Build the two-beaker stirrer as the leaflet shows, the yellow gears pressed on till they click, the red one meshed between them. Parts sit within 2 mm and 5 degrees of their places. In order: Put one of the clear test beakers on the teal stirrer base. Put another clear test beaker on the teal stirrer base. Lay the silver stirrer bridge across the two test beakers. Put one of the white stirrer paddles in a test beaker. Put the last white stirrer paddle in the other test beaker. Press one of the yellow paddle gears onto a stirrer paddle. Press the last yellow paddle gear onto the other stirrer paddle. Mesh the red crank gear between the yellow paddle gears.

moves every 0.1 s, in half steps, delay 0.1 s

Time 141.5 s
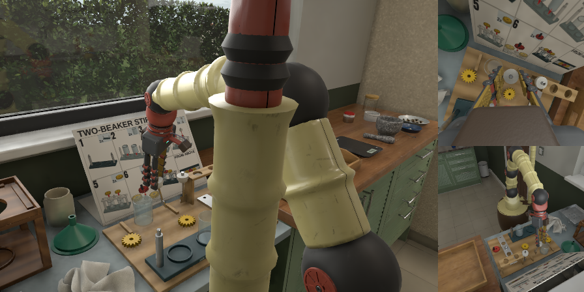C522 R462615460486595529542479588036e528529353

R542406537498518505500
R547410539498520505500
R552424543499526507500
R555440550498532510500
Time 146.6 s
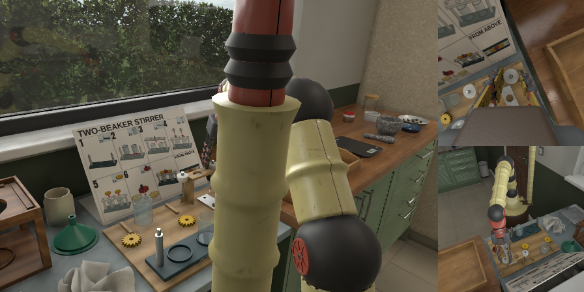C522 R503620499483594529593506535036e538538377

R499500498503500496500
hold
hold
hold
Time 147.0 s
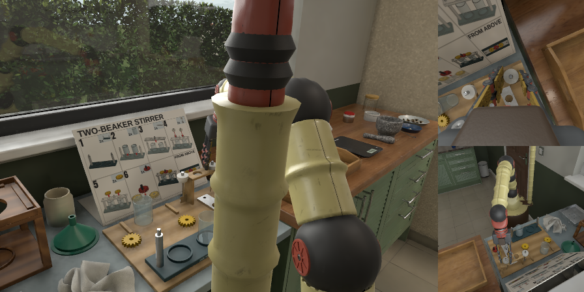C522 R503620499485594530593504535036e537538376

R504496498500500500510
hold
hold
hold
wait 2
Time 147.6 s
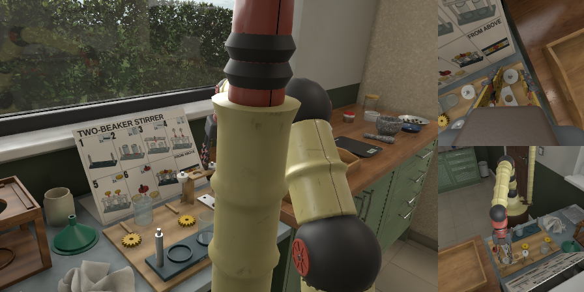C522 R503620499485594530593503535044e537538376

hold
hold
R501482497
R497468495500500500522
R484460479503498501500
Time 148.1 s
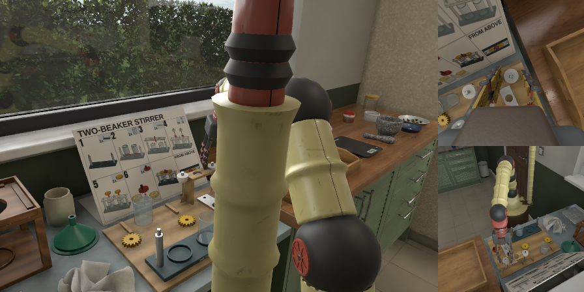C522 R503618499485594530593503535047e537538376

R467466458504496500500
R448472439507494501500
R438478428507494501500
R434488421507492501500
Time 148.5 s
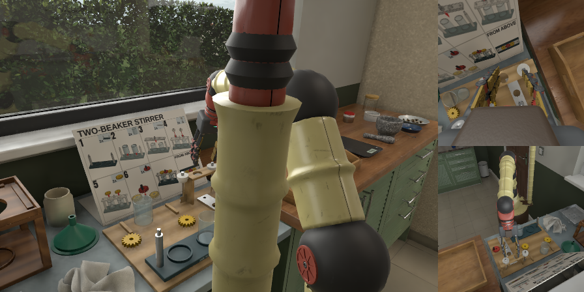C522 R495612490484593533592502538060e536534368

R435498419504488500500
R437508418503486501500
R438514419500486500500
R439518417500486500500
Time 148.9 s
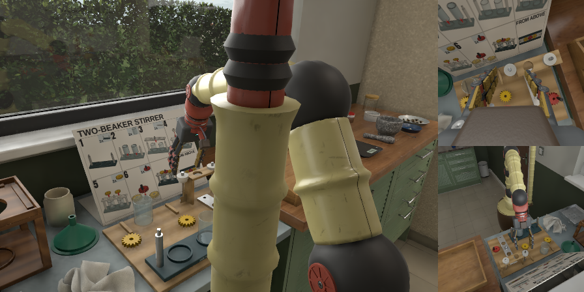C522 R481613473481592536589500546069e535529355

R437516418501486502500
R438514419499488503500
R438512424498490501500
R444510435500492500500
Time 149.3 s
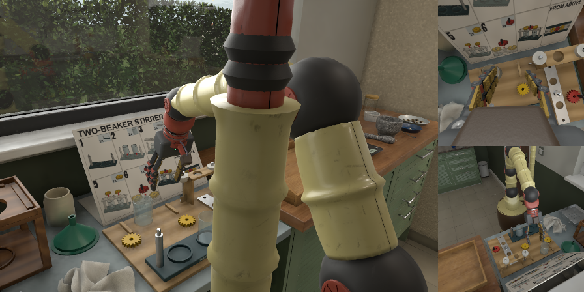C522 R467617457478591535585500553069e534527346

R452512446501494502500
R466516466499496503500
R478518484
R491512496498498501500
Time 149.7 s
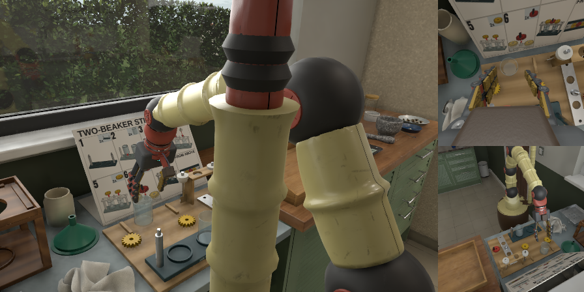C522 R457620447477591534583500556069e533526342

hold
R504494498
hold
hold
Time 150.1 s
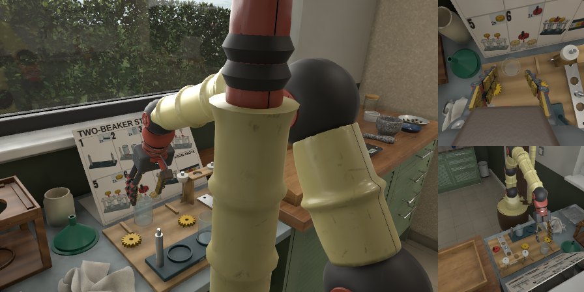C522 R456622447477591534582500557069e532527343

R502498499
hold
hold
R498512505
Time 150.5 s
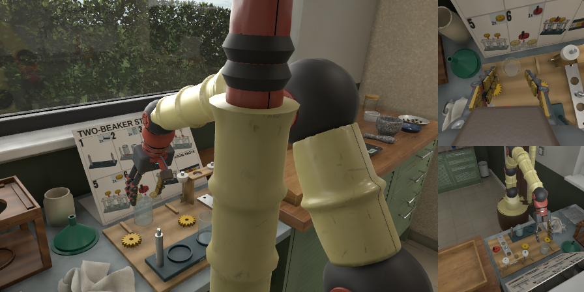C522 R456622447477591534582500557069e532527343

R493528513500498500500
R490546519
R488550520
R490548516
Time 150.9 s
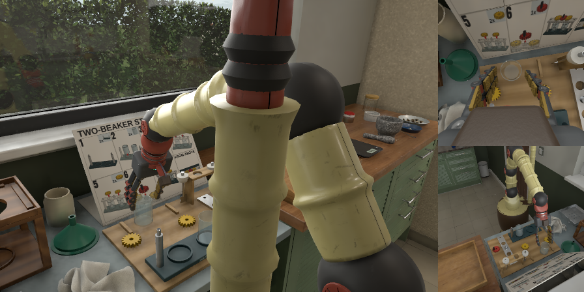C522 R454629450477591533582500558068e529529346

R491538514
R494528510
R498520505
R501508502
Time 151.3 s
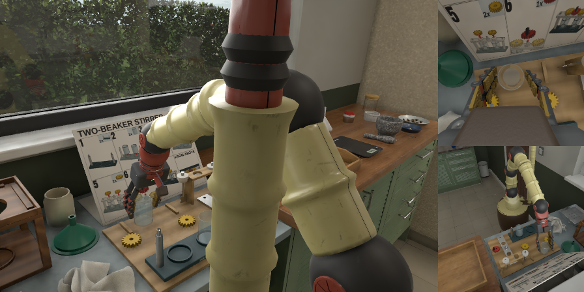C522 R452638453476591533582500558069e526532352

hold
hold
R501496497500500500476
hold
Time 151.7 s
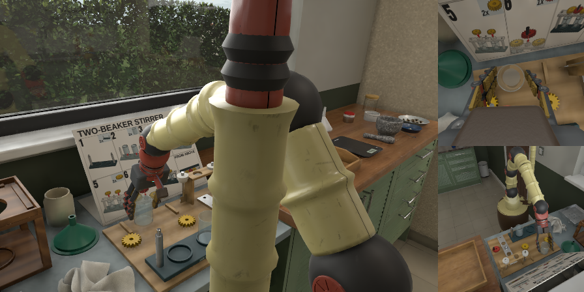C522 R452638453476591533582500558069e525532352

hold
hold
hold
hold
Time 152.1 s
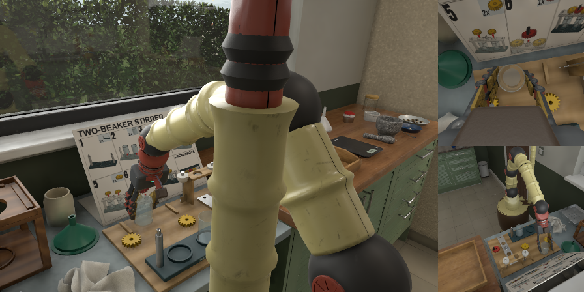C522 R452638453476591533582500558055e525532352

hold
hold
hold
hold
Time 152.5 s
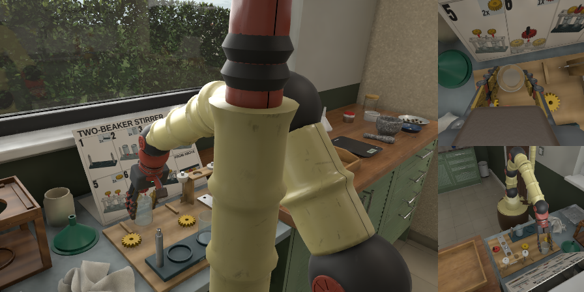C522 R452638453476591533582500558054e525532352

R505480497
R510464493500494500500
R527460479499480498500
R550468461497464495500
R566474445495452496500
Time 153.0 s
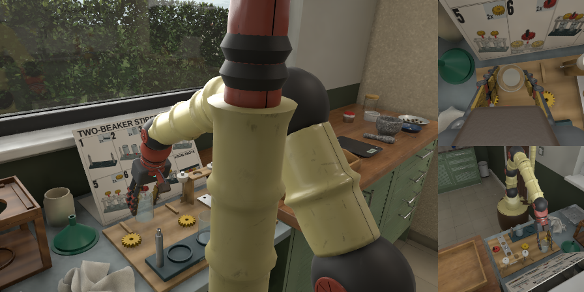C522 R454634452475592532578500562054e528530350

R574478435495444496500
R578484428495440496500
R577484426496438497500
R570484423496438502500
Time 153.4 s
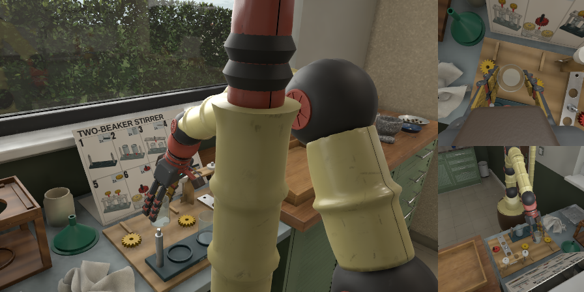C522 R468630439468593519549500587054e538526340

R564488419497438504500
R550492418500444504500
R535498423500454504500
R520508442499468503500
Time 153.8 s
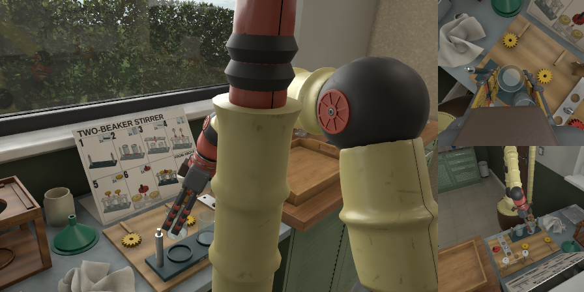C522 R481627423460592503508501600054e545524330

R511516465499480503500
R508514485498490501500
hold
hold
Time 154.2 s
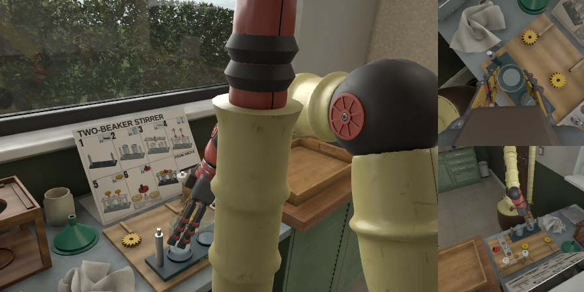C522 R483630414459591496492501600054e547525328

R503496496
hold
hold
hold
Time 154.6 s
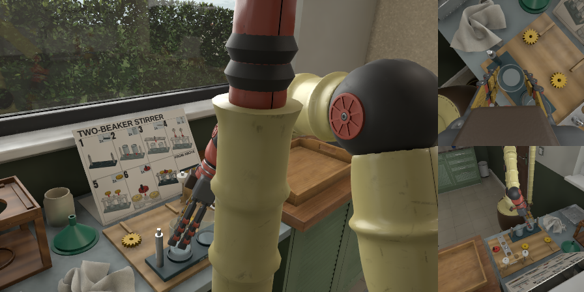C522 R484630414459591495492501600054e547525328

R501500497
R501504497
R500508496501500502500
R500508496
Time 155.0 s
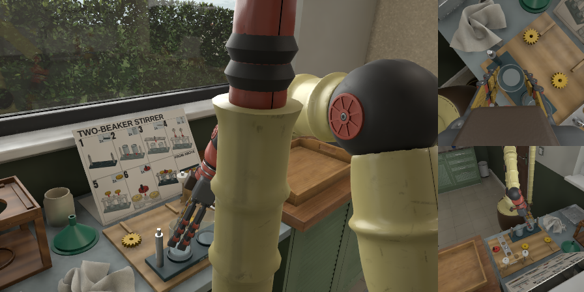C522 R483631414459591495492501600054e547525328

R502506495
R503506496
R504506498
R502506499
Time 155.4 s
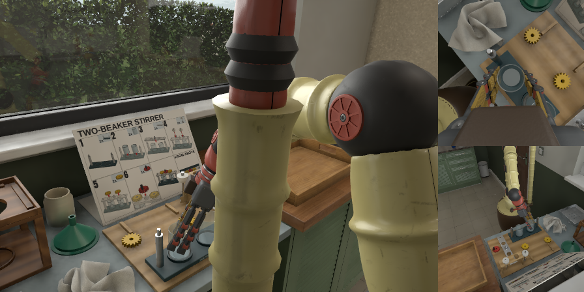C522 R483633413458591496492501600054e546525328

R502506499
R502506499
hold
R502496499
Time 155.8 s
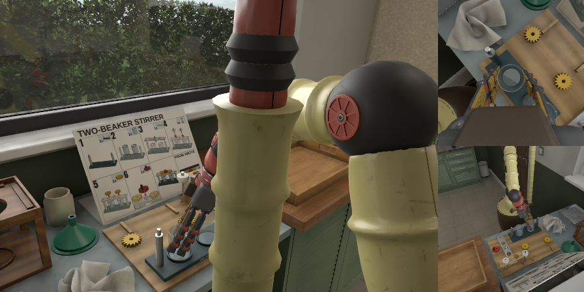C522 R483635413458591496492501600054e546525329

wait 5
R503496496500500500510
hold
hold
hold
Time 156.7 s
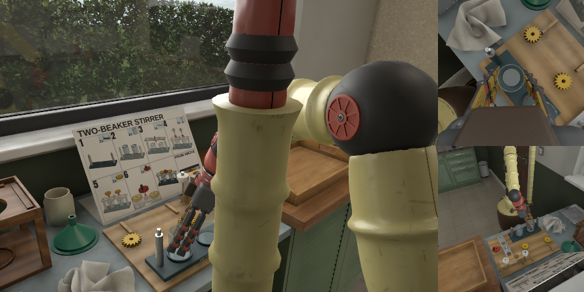C522 R483635413458591496492501600055e546525328

hold
R503498501
hold
hold
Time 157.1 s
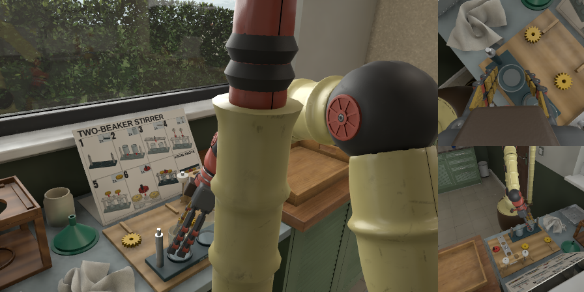C522 R483635413458591496492501600064e546525329

hold
R504480498
R504462498
R505440502499502498500
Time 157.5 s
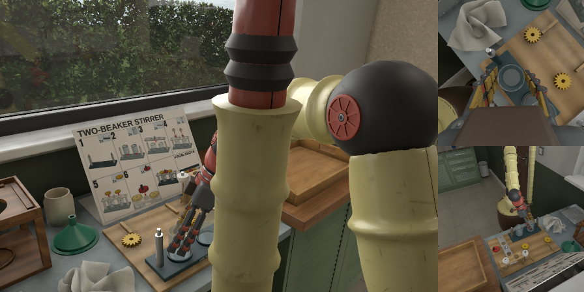C522 R483633413458591496492501600064e546525328

R509430509496508497495
R526430532492526493500
R541442558488542486500
R550464580490552485500
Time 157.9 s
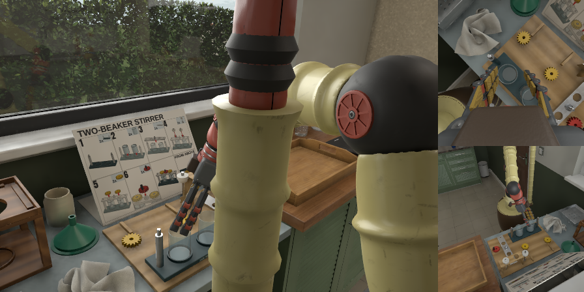C522 R487619418461592497504505600064e548523325

R551484593496556484500
R552498599501554484500
R550506600502550483500
R551520598500546482500
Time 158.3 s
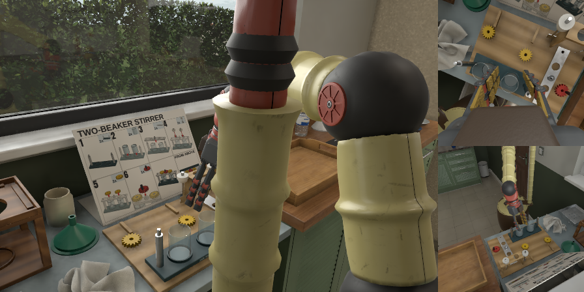C522 R497617437473596507542505591059e545523334

R551532595494540480500
R550544589489532479500
R548550583486526478500
R542548573487522480500
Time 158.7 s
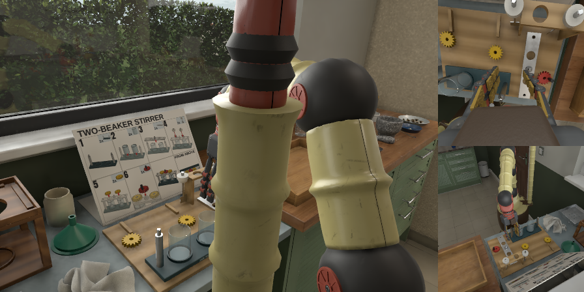C522 R507624457489599505564503576059e541527352

R537544558491516482500
R526538536494510489500
R515532519499506494500
R508518507
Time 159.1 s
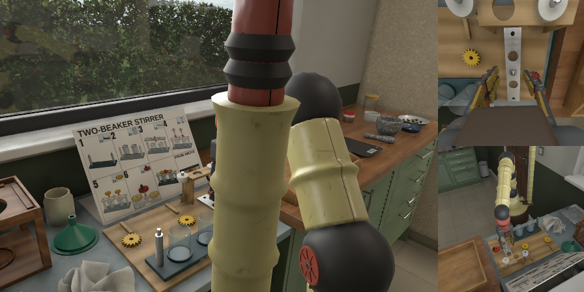C522 R513633468499600499572501569059e538535369

hold
R502498499500500500500
hold
hold
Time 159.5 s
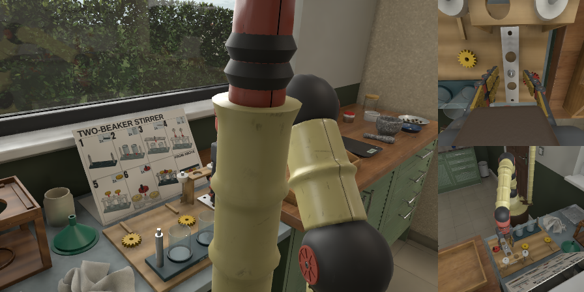C522 R513635468500600499573500569059e537536370

R502498499
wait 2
R504514498500502500500
R505530497
R504542495
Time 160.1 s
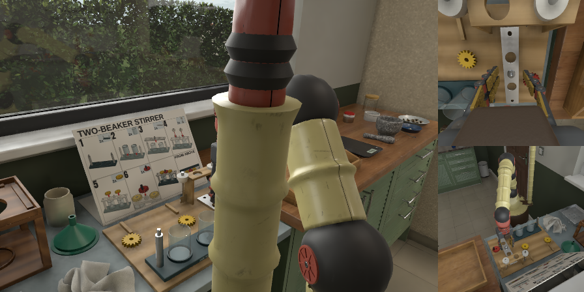C522 R513636468500600499573500568059e537536371

R504538498
R501530497
R501520497
hold
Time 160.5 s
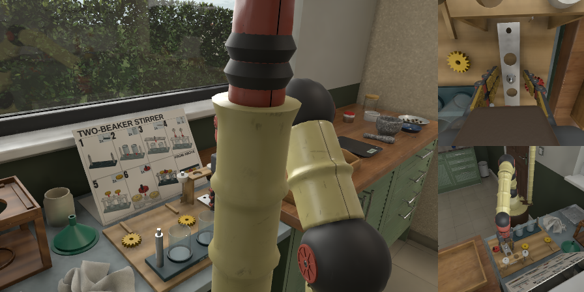C522 R514644468501600499573500568059e537538373

R504500498
hold
R502498499498500501475
hold
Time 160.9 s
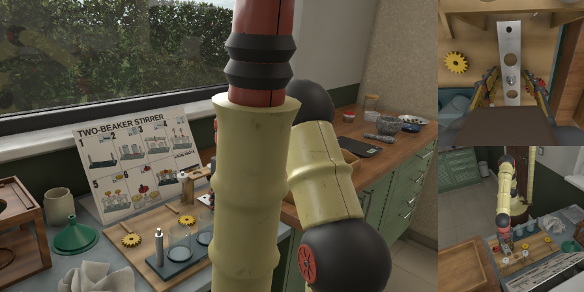C522 R514646468501600499573500568059e537538373

hold
hold
hold
hold
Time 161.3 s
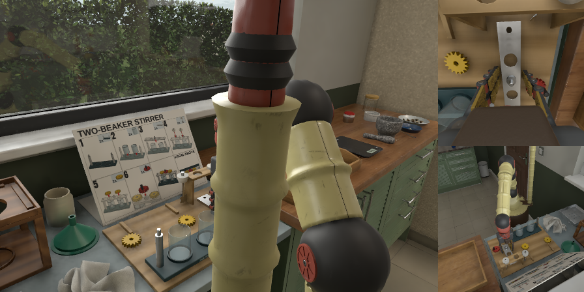C522 R514646468500600498573501568051e537538374

hold
hold
hold
hold
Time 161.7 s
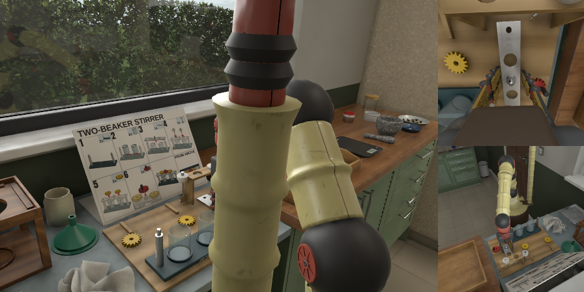C522 R514646468500600498573501568045e537538374

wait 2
R507492483
R508484469500498500500
R508458462500490500500
R502430470501480502500
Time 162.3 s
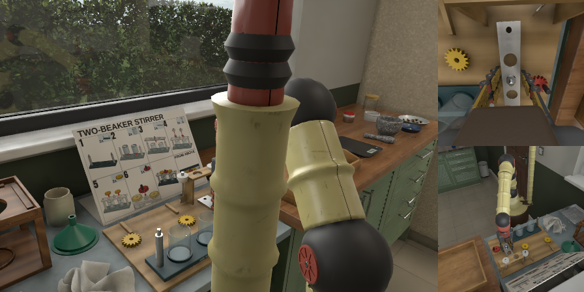C522 R514645465500600498573501568045e537537371

R500404473500464500500
R496394471500448500500
R492390468500440500500
R491394466500440500500
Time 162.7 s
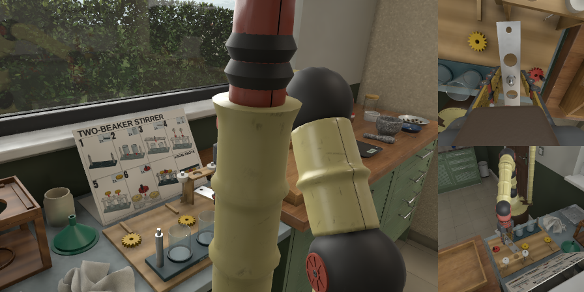C522 R514629459500600499554501584045e539531361

R489406461500440500500
R482420453498438501500
R472444442498438501500
R463464433500438500500
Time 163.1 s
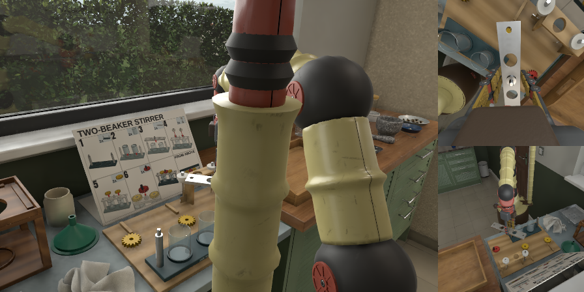C522 R511610451500600499513501599045e540526351

R453484423500438500500
R448492417500440500500
R447494415498440501500
R449492418498442501500
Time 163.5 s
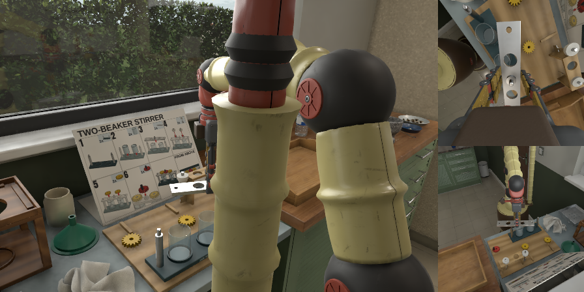C522 R501606436501600500468501595045e541523340

R455500431498450501500
R465514446498460501500
R481528467498476501500
R494530488
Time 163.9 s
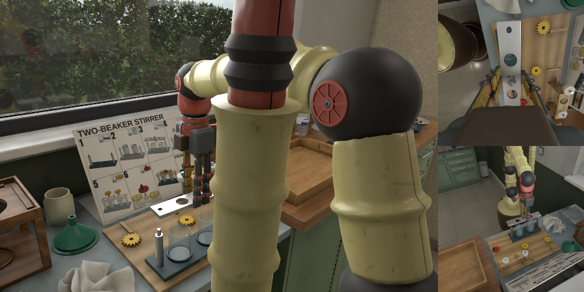C522 R491608421501600499436501577045e542522332

R503520496
R504504500501500502500
hold
hold
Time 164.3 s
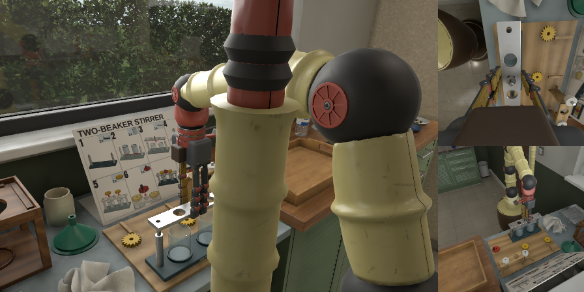C522 R490613420501600499433501574045e542523332

hold
hold
R502498499
R502502499499500498500
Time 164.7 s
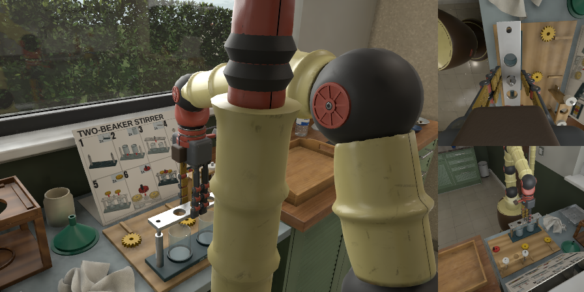C522 R490613420500600499433501574045e542522331

R501506497
R502506499501500497500
R504506498
R504504498
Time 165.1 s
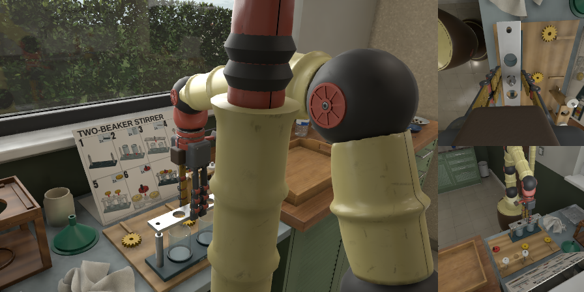C522 R490614420502600499433502574045e542523332

R504504498
R504504498
R504508498
R502508499
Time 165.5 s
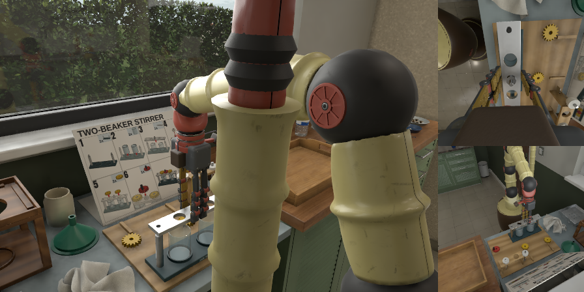C522 R490616420502600499433502574045e542523332

R502504499
R503504496
R503504496
R504504498
